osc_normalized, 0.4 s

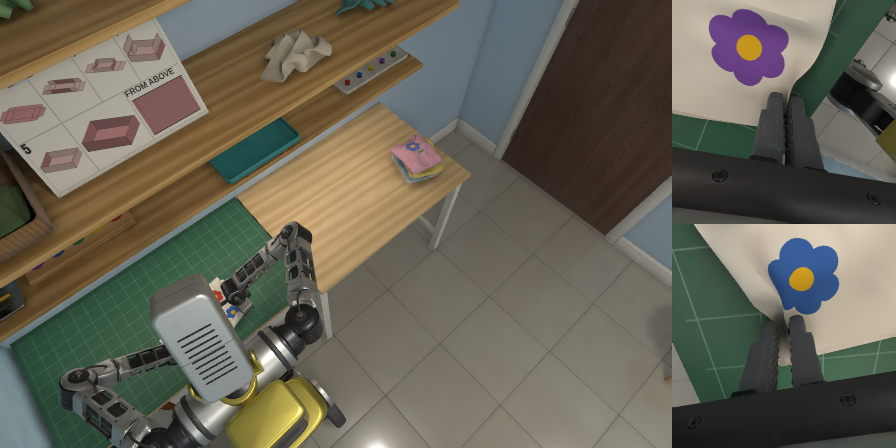R 370 -148 774, 4 1 -100, 99 10 4, 11. L 313 82 774, 3 0 -100, -98 -22 -3, 4. Base. Camera -280 -73 2303, 38 -32 -86, -68 -73 -3

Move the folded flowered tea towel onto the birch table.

[0.045, 0.002, 0.001, -0.004, 0.008, 0.001, 0.90, 0.031, 0.010, 0.001, -0.007, 0.011, 0.000, 0.89, 0.000, 0.000, 0.000]
